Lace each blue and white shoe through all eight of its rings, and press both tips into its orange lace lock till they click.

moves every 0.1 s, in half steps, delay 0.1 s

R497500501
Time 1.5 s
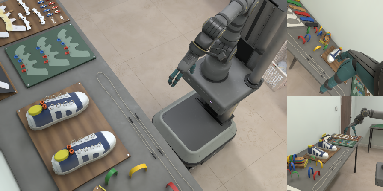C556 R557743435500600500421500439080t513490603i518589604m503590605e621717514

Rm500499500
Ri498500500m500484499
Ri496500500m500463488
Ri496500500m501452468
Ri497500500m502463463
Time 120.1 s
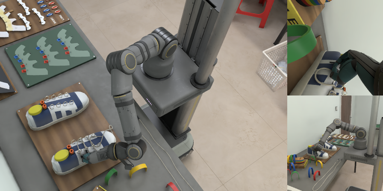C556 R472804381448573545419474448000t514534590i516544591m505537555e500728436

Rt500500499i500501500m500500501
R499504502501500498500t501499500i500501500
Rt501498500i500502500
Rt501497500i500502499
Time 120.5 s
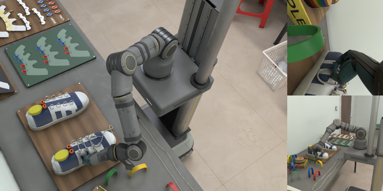C556 R472806380448572546419477445000t513533590i516546592m505537556e500729436

Rt500493501i499506500m500500501
Rt501493501m500499503
Rt501493501m500500505
hold
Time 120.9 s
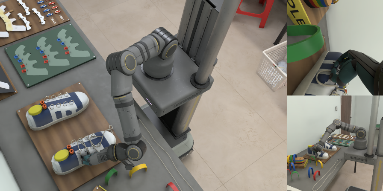C556 R472806380448572546419477446002t514529589i515551592m505536558e500729436

R500498500t501495502
R504488495m500500502
R510478493t501497502
R504466502t500500501
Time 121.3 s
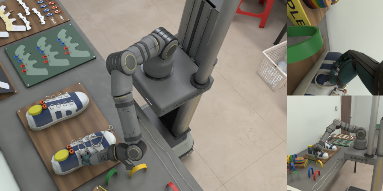C556 R472805380448572546419477446007t515525591i515552592m505537561e500729436

R497462512t500503500
R491470514
Rt500503499
hold
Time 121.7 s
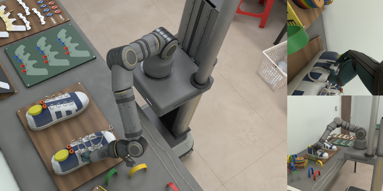C556 R473799381448572546419477445005t515526591i515552592m505536562e500725438

hold
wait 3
R493506506511492496500
R489514510519486493500
R485516513517486492500
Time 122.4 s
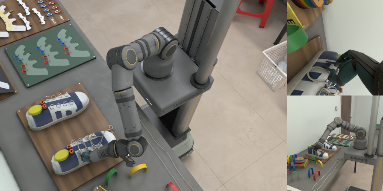C556 R472799381448572546420478445004t515527591i515552592m505536562e500724438

R489514510t499501500i500497500
Rt500503500i501495500
R496502505i501495500
R496502505t500504500i501495500e494504504
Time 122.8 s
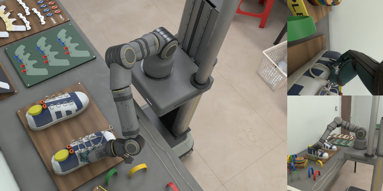C556 R471802382447570548423484438002t515528591i515550592m505536562e499724439

R496500505500500500500t500504500i500495500e495506502
Ri501495500
R495500502t500499500i501495499
Rt500502498i500497498
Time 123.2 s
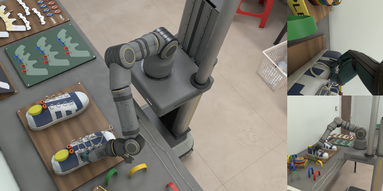C556 R471802383447570548423485438000t515530591i516545592m505536562e498725440

Rt500505498i500496497m500500498
Rt500506498m500500497
R497498501497500501500
R504490495477500502500t500506498i501496497m500500497
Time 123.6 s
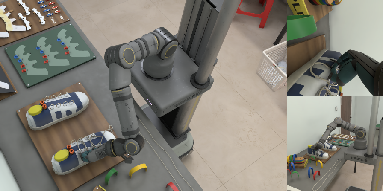C556 R471802383447570548423485438000t515530590i516543592m505536561e498725440

R512478488454504505500i501495497m500500497
R514466489437514503500t500507497i501494496
R511458492435526498500
R503452499440542492500t501508496i502493495m500500497
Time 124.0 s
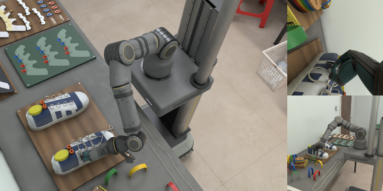C556 R472799381447578534422471445000t515530590i516543592m506537557e498722442

R499450502447556486500e491494515
R494448504450564483500
R493452506452566480500
R493460506454568481500m500501498
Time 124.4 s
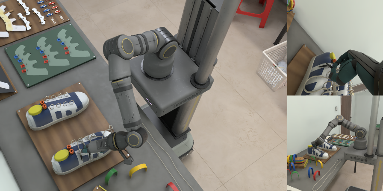C556 R473791380460590519409464482000t515530590i516543592m506537554e496720445

R493466506456570481500
R491474505461572484500
R490480507467574487500
R486484507471576486500e509510480
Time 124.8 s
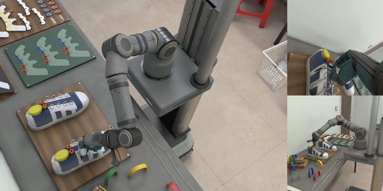C556 R472785380476597506407476529000t515530590i516543592m506538553e495720445

R483486508473578487500e517504477
R481486509471578486500e514504480
R481486509471578486500e509508485
R478488509471578486500e503510488
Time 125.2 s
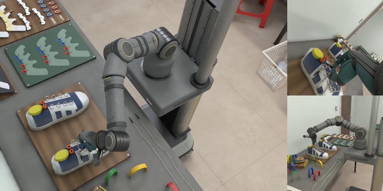C556 R470783381486599498430491571000t515530590i516543592m506538553e497722442

R481490509471578486500
R483492508473576487500
R485496508471578486500
R488500507467580487500
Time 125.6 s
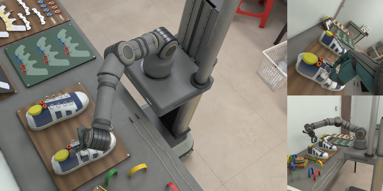C556 R468781382490599488464508593000t515530590i516543592m506538553e497724441

R489502508462584487500
R494504508458590487500
R496508509456594486500
R498510508456592486500e457486582
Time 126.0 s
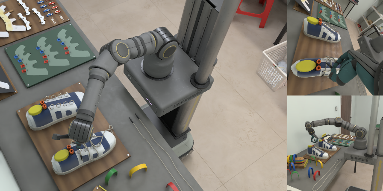C556 R466782382487595471519531593000t515530590i516543592m506538553e493725445

R497512507458586487500
R498514504466570488500
R499518502473552492500
R497530501485530495500
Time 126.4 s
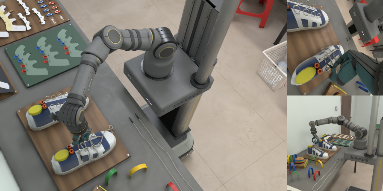C556 R465783383475587458563548561000t515530590i516543592m506538553e486722458

R496540500
R496534500
hold
hold
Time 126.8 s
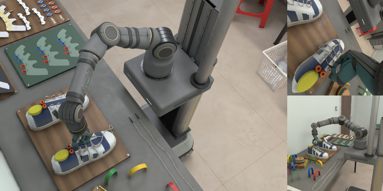C556 R464789382471585456572550548000t515530590i516543592m506538553e484723462

hold
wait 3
R498510504500504504500
R497522507502508510500
R491524514506510511500
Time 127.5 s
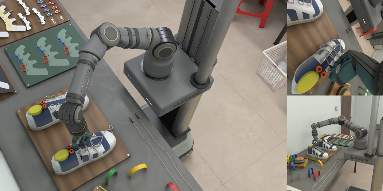C556 R464790382471585456572550548000t515530590i516543592m506538553e484724462

R487516518510512511500
R484508519515512511500
R483508518518514513500
R485506513516512512500
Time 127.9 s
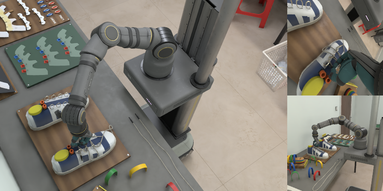C556 R462794385462584462571553546000t515530590i516543592m506538553e485723461

R489506510515512509500t500506498i501494497
Rt500502499i500498499
Rt500499500i500501500
R499500502t500498500
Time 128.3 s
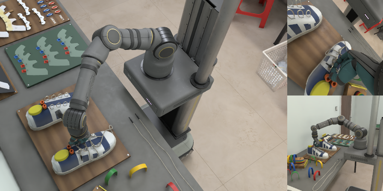C556 R460795387455585473571553546000t515531591i516543592m506538553e486723458

Rt500497500i500502500
Rt500497500i500503500
Rt500496500i499508500m500499502
Rt500498500m500499506
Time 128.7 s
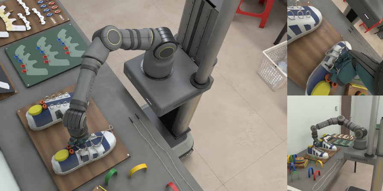C556 R460795387455585473571553546001t515528591i516545592m506538553e486723458

Rt500501500i499504500m500499507
Rt500501500m500499506
R499496502m500500504
R505486503499498497500
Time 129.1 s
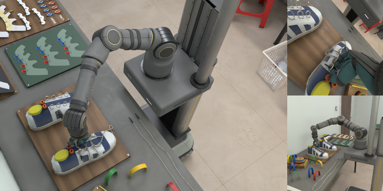C556 R460795387455585473571553546004t515527591i515552592m506536559e486723458

R513474506495494491500
R510468511487484467500m500501501
R500472518475472444500
R485484526460462435500
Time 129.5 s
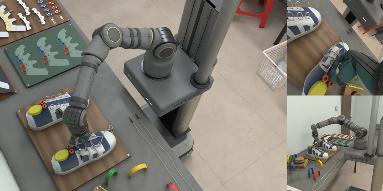C556 R462792388460587470573550548004t515527590i515552592m506536561e486722460

R477498531446462441500
R470514530442468455500
R470528526448476465500
R477526516466484478500
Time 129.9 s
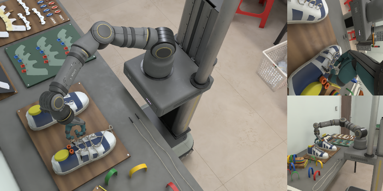C556 R460790392501582442577536552005t515527591i515552592m506537562e478732471

R488516507483492490500
hold
hold
hold
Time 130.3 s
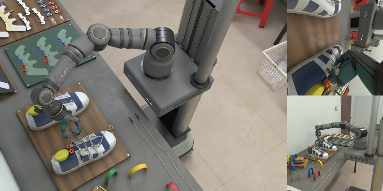C556 R457793393513571431577537552005t515527591i515552592m506537562e476738474

hold
hold
hold
hold
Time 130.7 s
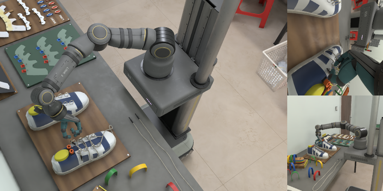C556 R457793393513571431577537552005t515527591i515552592m506537562e476738475

R502498501
hold
hold
R500500500
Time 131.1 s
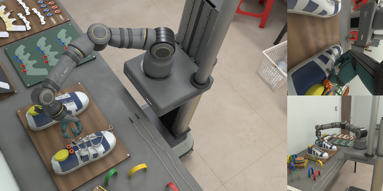C556 R458793393513571431577537552005t515527591i515552592m506537562e476738475

hold
hold
hold
hold
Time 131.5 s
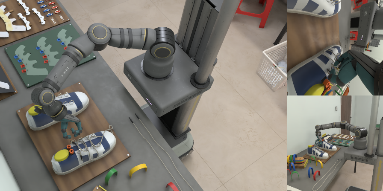C556 R458793393513571431577537552005t515527591i515552592m506537562e476738475

hold
hold
hold
hold
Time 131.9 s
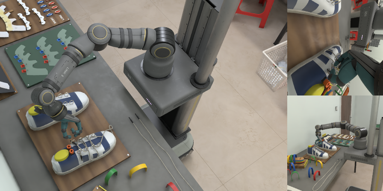C556 R458793393513571431577537552005t515527591i515552592m506537562e476738475

hold
hold
hold
R493506492507478503500
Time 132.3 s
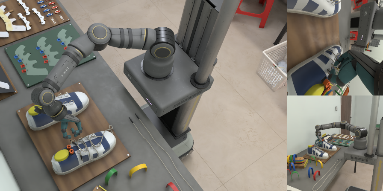C556 R458793393513571431577537552005t515527591i515552592m506537562e476738475

R490514484512460508500
R492518479512460508500
R500518482t500502500i500497500
Rt500505500i501494500
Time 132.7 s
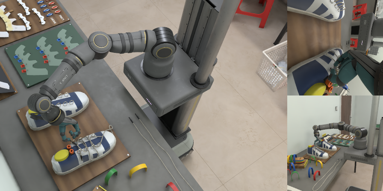C556 R457795391521575437566536566005t515527591i515552592m506537562e478741464

R501504498502500501500
R500500500t500504500i501494499
Rt500503500i501495499
Rt500503500
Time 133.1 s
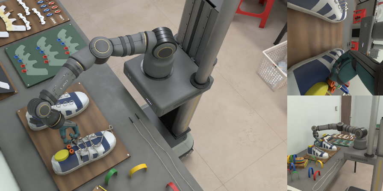C556 R457797390523576439564536568000t515531591i516546592m506537562e479742461

Rt500501499i500498499
Rt501503497i501497497m500500498
R499500502t501506496i501494496m500500497
R497506505501506494500
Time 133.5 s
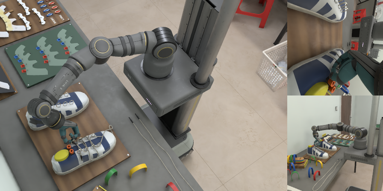C556 R457797390522576439564536568000t515532591i516544592m506537562e479742461

R495514511501510487500t501506497m500500497
R493522514502516481500i501494497
R493526514503518479500m500500497
R496530514504518478500t500504498i500496498
